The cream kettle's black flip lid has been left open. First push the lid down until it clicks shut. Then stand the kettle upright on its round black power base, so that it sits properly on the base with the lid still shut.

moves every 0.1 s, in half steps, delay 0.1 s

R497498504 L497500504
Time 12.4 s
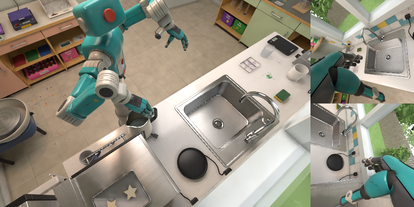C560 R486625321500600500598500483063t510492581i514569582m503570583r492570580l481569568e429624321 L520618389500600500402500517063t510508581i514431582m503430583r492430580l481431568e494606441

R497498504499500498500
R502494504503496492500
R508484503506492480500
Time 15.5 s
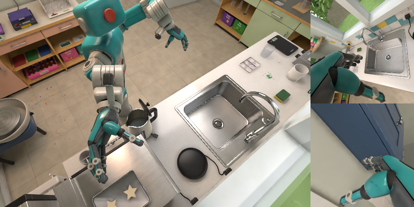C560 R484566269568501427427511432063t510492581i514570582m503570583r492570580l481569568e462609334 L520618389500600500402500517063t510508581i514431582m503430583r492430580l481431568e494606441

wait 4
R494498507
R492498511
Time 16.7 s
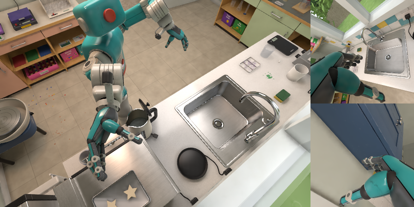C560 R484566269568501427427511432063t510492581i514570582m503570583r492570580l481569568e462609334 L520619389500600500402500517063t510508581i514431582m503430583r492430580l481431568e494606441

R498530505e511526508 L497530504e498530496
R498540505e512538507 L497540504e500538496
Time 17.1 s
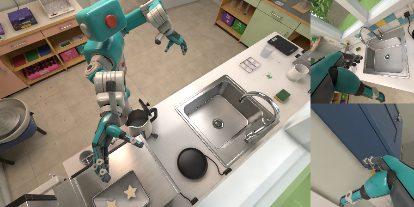C560 R484573269568501427427511432063t510492581i514570582m503570583r492570580l481569568e464615335 L520626389500600500402500517063t510508581i514431582m503430583r492430580l481431568e494611441

R495550504e512550503 L497550504e504548498
R496542506e507540506 L495542504e501544497
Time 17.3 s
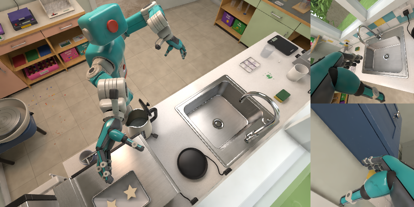C560 R484579269568501427427511432063t510492581i514570582m503570583r492570580l481569568e465621335 L520632389500600500402500517063t510508581i514431582m503430583r492430580l481431568e494616442

R496544506e507542506 L495544504e501544497
R496544506e507544506 L496544506e501546497
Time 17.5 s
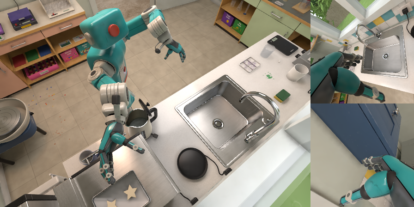C560 R484584269568501427427511432063t510492581i514570582m503570583r492570580l481569568e466626336 L520636389500600500402500517063t510508581i514431582m503430583r492430580l481431568e494620442

R495546504e506544504 L498546505e503546496
R495544504e506542504 L497544504e502546495
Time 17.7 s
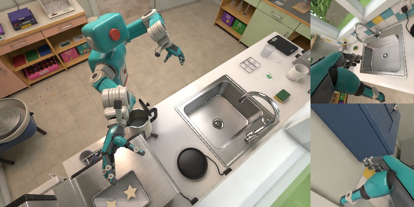C560 R484589269568501427427511432063t510492581i514570582m503570583r492570580l481569568e467630336 L520641390500600500402500517063t510508581i514431582m503430583r492430580l481431568e494625442

R498540505e504538505 L497542504e502544495
R498540505e504538505 L497540504e500542496
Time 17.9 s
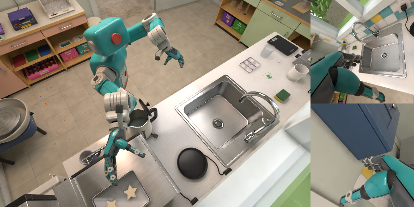C560 R484593269568501427427511432063t510492581i514570582m503570583r492570580l481569568e468635337 L520646389500600500402500517063t510508581i514431582m503430583r492430580l481431568e495630442

R495542504e504540503 L497540504e500542496
R495544504e506544504 L497544504e503546496
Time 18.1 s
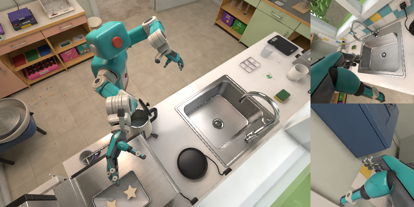C560 R484598269568501427427511432063t510492581i514570582m503570583r492570580l481569568e468639337 L520650390500600500402500517063t510508581i514431582m503430583r492430580l481431568e495634442

R496540506e504540505 L497542504e503544496
R498542505e506540504 L497542504e503544496
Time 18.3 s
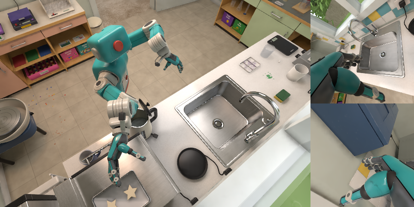C560 R484602269568501427427511432063t510492581i514570582m503570583r492570580l481569568e469643337 L520655389500600500402500517063t510508581i514431582m503430583r492430580l481431568e495638442

R497542504e504540505 L495542504e503542496
R495542504e505538506 L495542504e501542497
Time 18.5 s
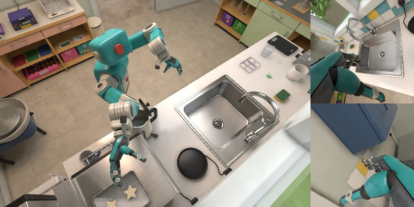C560 R484607269568501427427511432063t510492581i514570582m503570583r492570580l481569568e469647338 L520659389500600500402500517063t510508581i514431582m503430583r492430580l481431568e495643442

R496536506e499532507 L497536504e499542494
R496526506e494522505 L497524504e498536492
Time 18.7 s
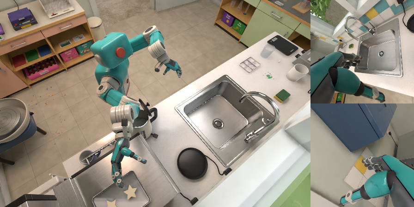C560 R484611269568501427427511432063t510492581i514570582m503570583r492570580l481569568e470651339 L520663390500600500402500517063t510508581i514431582m503430583r492430580l481431568e495647443

R495512504e495510504 L495512504
Re500502504
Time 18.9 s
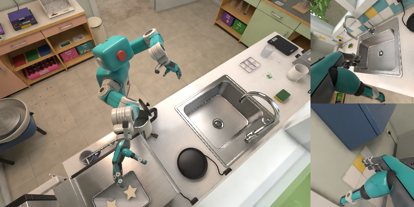C560 R484613269568501427427511432063t510492581i514570582m503570583r492570580l481569568e469654339 L520666390500600500402500517063t510508581i514431582m503430583r492430580l481431568e495651442

L497502504
hold
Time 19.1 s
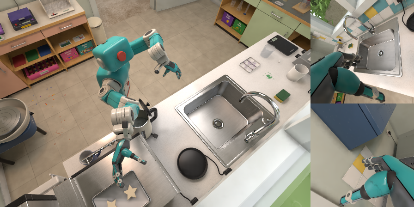C560 R484613269568501427427511432063t510492581i514570582m503570583r492570580l481569568e469654340 L520666390500600500402500517063t510508581i514431582m503430583r492430580l481431568e495651442

hold
hold
L472530493490504511500e506506513
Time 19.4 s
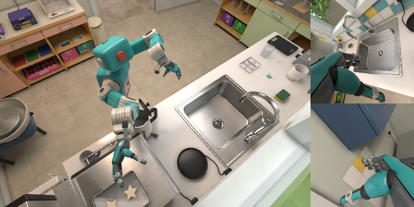C560 R484613269568501427427511432063t510492581i514570582m503570583r492570580l481569568e469654340 L520666390500600500402500517063t510508581i514431582m503430583r492430580l481431568e495651442

L448562484477508522500e516522525
R496500506 L435574480473510528500
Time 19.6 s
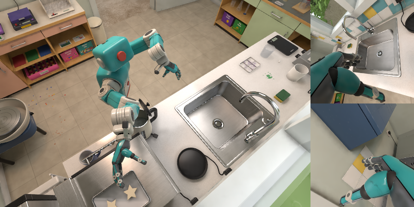C560 R484614269568501427427511432063t510492581i514570582m503570583r492570580l481569568e469654340 L518668389497600498402498518063t510508581i514431582m503430583r492430580l481431568e495652443

L431570475473512528500
L424562470472512529500
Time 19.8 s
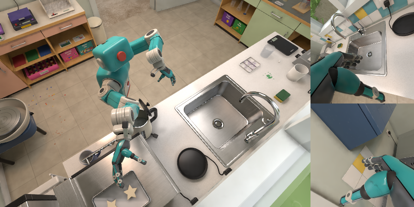C560 R484614269568501427427511432063t510492581i514570582m503570583r492570580l481569568e469654340 L512676386487599488403490523063t510508581i514431582m503430583r492430580l481431568e497655446

L420556467472512529500
L419548463474512530500
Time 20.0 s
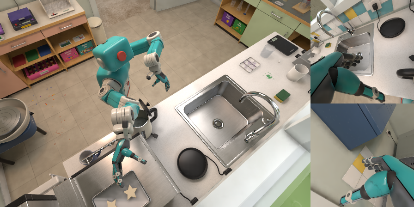C560 R484614270568501427427511432063t510492581i514570582m503570583r492570580l481569568e469654340 L504683382477595479406483528063t510508581i514431582m503430583r492430580l481431568e500659447

L423538463475510527500
L450522477484506518500
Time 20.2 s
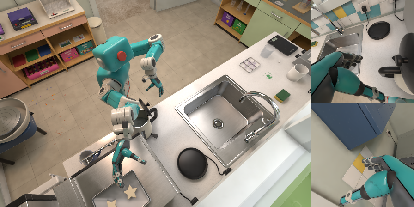C560 R484614269568501427427511432063t510492581i514570582m503570583r492570580l481569568e469654340 L495688378466590472409476534063t510508581i514431582m503430583r492430580l481431568e501663445

L480508494
hold
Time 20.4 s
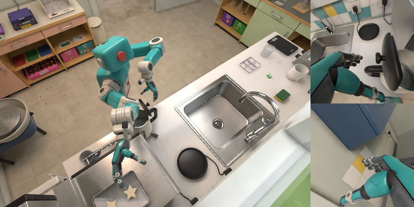C560 R484614269568501427427511432063t510492581i514570582m503570583r492570580l481569568e469654340 L489691374459585467412472538063t510508581i514431582m503430583r492430580l481431568e502666444

hold
hold
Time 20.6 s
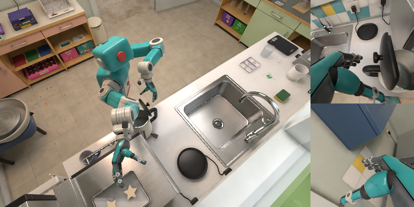C560 R484614269568501427427511432063t510492581i514570582m503570583r492570580l481569568e469654340 L489691374458585467412472538063t510508581i514431582m503430583r492430580l481431568e502666444

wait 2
L495498504
hold
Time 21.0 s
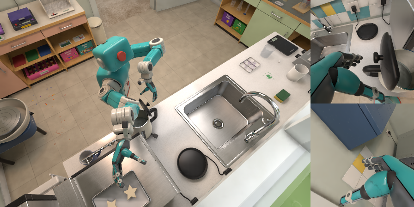C560 R484614269568501427427511432063t510492581i514570582m503570583r492570580l481569568e469654340 L489691374458585467412472538063t510508581i514431582m503430583r492430580l481431568e502666444

hold
hold
L483502497486504507500
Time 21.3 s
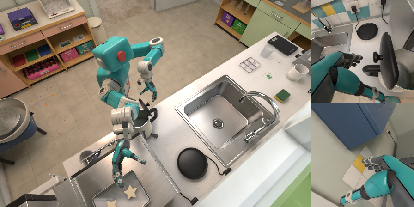C560 R484614269568501427427511432063t510492581i514570582m503570583r492570580l481569568e469654340 L489691375458585467412472538063t510508581i514431582m503430583r492430580l481431568e502666444

L466502489472510515500
L458498480467510520500
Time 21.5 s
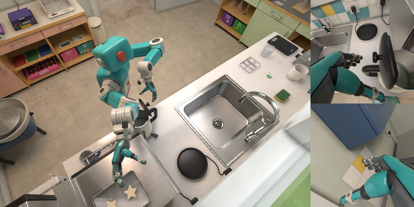C560 R484614269568501427427511432063t510492581i514570582m503570583r492570580l481569568e469654340 L488691374457583465413471540063t510508581i514431582m503430583r492430580l481431568e503667444

L455494475469510519500
L451494470469510519500
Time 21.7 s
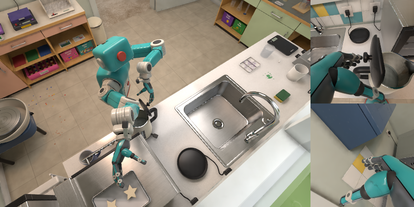C560 R484614270568501427427511432063t510492581i514570582m503570583r492570580l481569568e469654340 L484690372449575457417471547063t510508581i514430582m503430583r492430580l481431568e504670445

L448498465467512520500
L448508465467512520500
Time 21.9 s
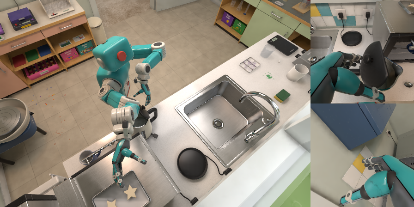C560 R484614269568501427427511432063t510492581i514570582m503570583r492570580l481569568e469654340 L479690368443566451420471553063t510508581i514430582m503430583r492430580l481431568e504673443

L452516468467510520500
L455524470468510517500
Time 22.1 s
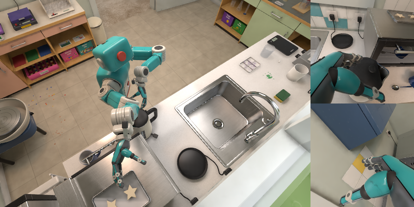C560 R484614269568501427427511432063t510492581i514570582m503570583r492570580l481569568e469654340 L473690364436556447425472560063t510508581i514430582m503430583r492430580l481431568e504678440

L459530473472510515500
L466530480481506511500
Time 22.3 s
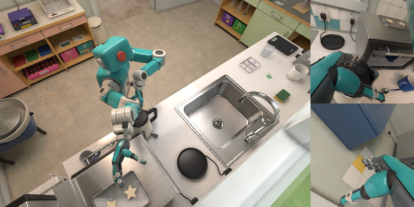C560 R484614269568501427427511432063t510492581i514570582m503570583r492570580l481569568e469654340 L469692360431545443429474566063t510508581i514430582m503430583r492430580l481431568e504684438

L474528488
L483526492
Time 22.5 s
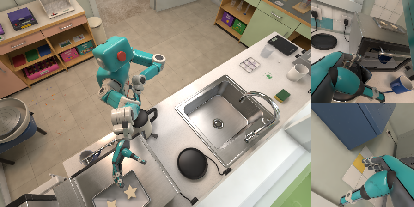C560 R484614269568501427427511432063t510492581i514570582m503570583r492570580l481569568e469654340 L465695357428538442432476569063t510508581i514430582m503430583r492430580l481431568e503691435

L490522498500500500500
L496514502
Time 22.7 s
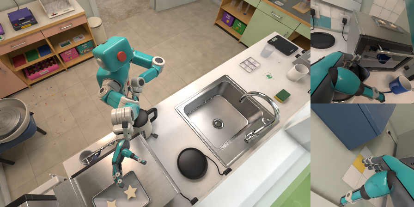C560 R484614269568501427427511432063t510492581i514570582m503570583r492570580l481569568e469654340 L463698356428537442432477570063t510508581i514430582m503430583r492430580l482431568e502694434

hold
hold
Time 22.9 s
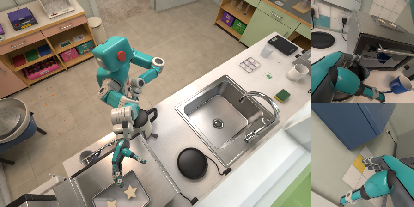C560 R484613270568501427427511432063t510492581i514570582m503570583r492570580l481569568e469654340 L463699356428537442432477570063t510508581i514430582m503430583r493430580l486431567e502695434

Ll495500500
Ll494500500
Ll493499500e504486505
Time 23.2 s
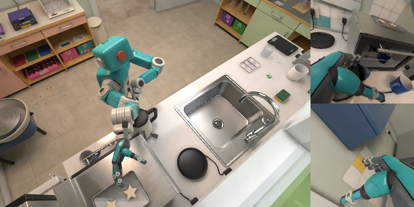C560 R484614270568501427427511432063t510492581i514570582m503570583r492570580l481569568e469654340 L463699356428537442432478570063t510508581i514430582m503430583r493430580l486431567e502695434

Ll492499500e506470504
Le505460502
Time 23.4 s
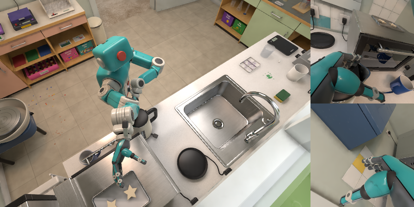C560 R484614270568501427427511432063t510492581i514570582m503570583r492570580l481569568e469654340 L463699356428537441432478570063t510508581i514430582m503430583r493430580l486432567e502694434

Ll491499500e507452506
L517498508495502504500l490499500e508460523
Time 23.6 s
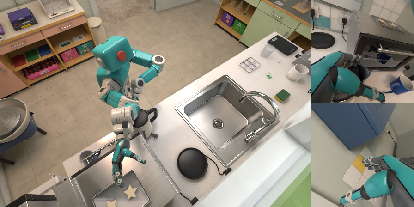C560 R484614270568501427427511432063t510492581i514570582m503570583r492570580l481569568e469654340 L463699356428537442432478570063t510508581i514430582m503430583r493430580l486431567e503689434

L546490518488508508500l489498499
L576490530480512509500l489497499
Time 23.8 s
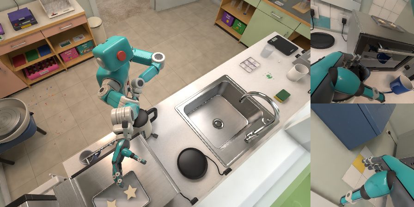C560 R483614269568501427427511432063t510492581i514570582m503570583r492570580l481569568e469654340 L464699356427536442433479571063t510508581i514430582m503430583r493430580l486432568e504685435

L596500539474514510500l495499499
L605514539469514510500l502500500e497438537
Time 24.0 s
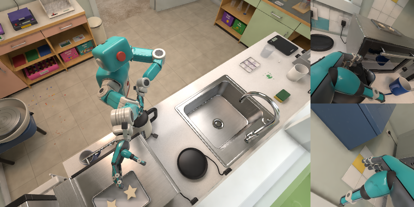C560 R484614269568501427427511432063t510492581i514570582m503570583r492570580l481569568e469654340 L472698359424530443437481575063t510508581i514430582m503430583r492430580l477431568e505683443

L606526538469512510500l504501501e496458511
L596544539471514509500l504501500
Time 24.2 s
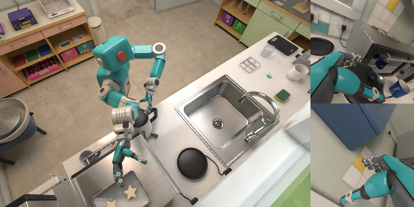C560 R484613270568501427427510432063t510492581i514570582m503570583r492570580l481569568e469654340 L483699363420521444441487579063t510508581i514430582m503430583r492430580l477431567e505677448

L585560540471516509500l503500500
L569576538471518509500
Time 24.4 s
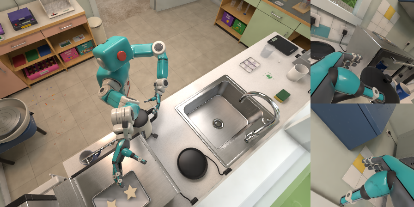C560 R484614269568501427427511432063t510492581i514570582m503570583r492570580l481569568e469654340 L494703367417513446445494583063t510508581i514430582m503430583r492430580l480431568e505677448

L550590536471516509500
L523592529473514508500
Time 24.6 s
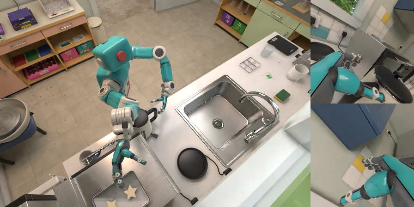C560 R484614269568501427427511432063t510492581i514570582m503570583r492570580l481569568e469654340 L502711370413505450450501587063t510508581i514430582m503430583r492430580l481431568e505684446

L499586521477512507500
L488558512482508504500
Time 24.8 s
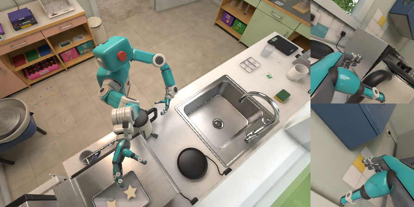C560 R484614270568501427427511432063t510492581i514570582m503570583r492570580l481569568e469654340 L505721374411497455454508589063t510508581i514430582m503430583r492430580l482431567e503696441

L490524507492504502500
L494504505
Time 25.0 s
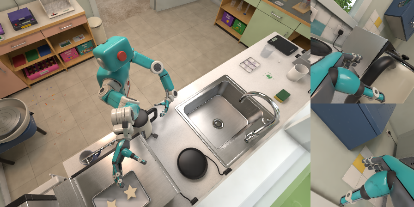C560 R484614269568501427427511432063t510492581i514570582m503570583r492570580l481569568e469654340 L504728375410492458457513589063t510508581i514430582m503430583r492430580l482431567e500704437

hold
hold
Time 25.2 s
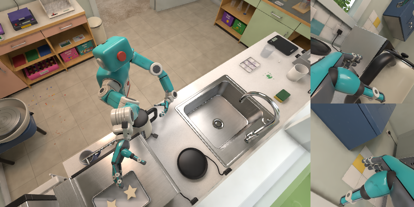C560 R483614269568501427427511432063t510492581i514570582m503570583r492570580l481569568e469654340 L504729375409492459458514590063t510508581i514430582m503430583r492430580l482431567e499705436

hold
hold
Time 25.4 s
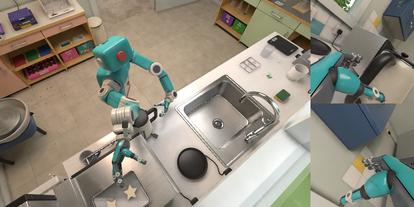C560 R484614270568501427427511432063t510492581i514570582m503570583r492570580l481569568e469654340 L504729375409492459458514590063t510508581i514430582m503430583r492430580l482431567e499705437

L495494503
hold
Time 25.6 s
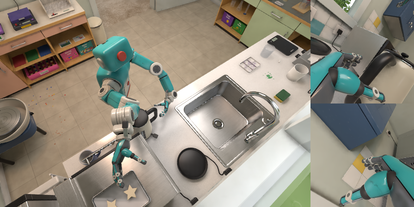C560 R484614269568501427427511432063t510492581i514570582m503570583r492570580l481569568e469654340 L504729375409492459458514590063t510508581i514430582m503430583r492430580l482431567e499705437

hold
L495496504
hold
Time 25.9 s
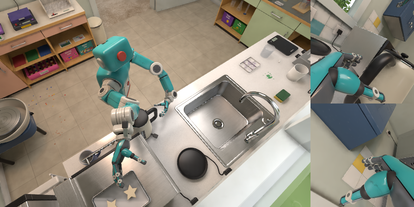C560 R484614269568501427427511432063t510492581i514570582m503570583r492570580l481569568e469654340 L504729375409492459458514590063t510508581i514430582m503430583r492430580l482431567e500704437

hold
L479498497t500494501i500505501m500505500r500505500l500504502
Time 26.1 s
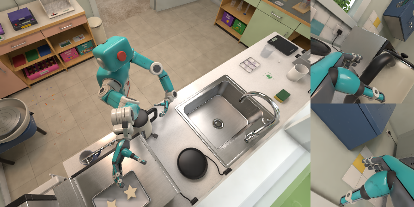C560 R484614269568501427427511432063t510492581i514570582m503570583r492570580l481569568e469654340 L504728375409492459458514590063t510508581i514430582m503430583r492430580l482431567e500704437

L463496491t500488501i500511501m500511500r500511500l500509504
L456496487t500487500i500513500m500512500r500512500l500509504
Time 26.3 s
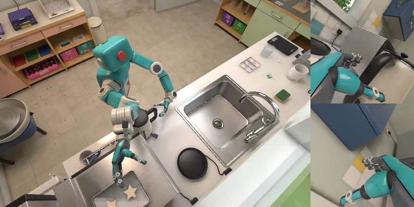C560 R484614269568501427427511432063t510492581i514570582m503570583r492570580l481569568e469654340 L502728374409492459458514590063t510506582i514432583m503431583r492431580l482432568e500704437

L456498486t500489500i500510500m500512500r500512500l500507503
L456498486t500490500i500510500m500512500r500512500l500515501
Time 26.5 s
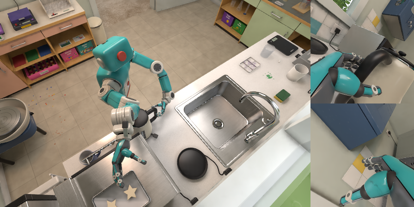C560 R484614269568501427427511432063t510492581i514570582m503570583r492570580l481569568e469654340 L498728373409492459458514590046t510497582i514441583m503440583r492440580l482439571e501703439

L460498486t500487500i500511500m500512500r500512500
L474498492t500495500i500505500m500504500r500505500l500506499
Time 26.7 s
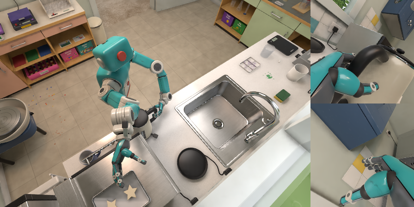C560 R484614269568501427427511432063t510492581i514570582m503570583r492570580l481569568e469654340 L494728371409492459458514590034t510491582i514447583m503447583r492447580l482445573e501703439

Lt501484496i500507498m500503499r500504500l500501500
Lt504468483i500518493m500510496r500504500l500502500
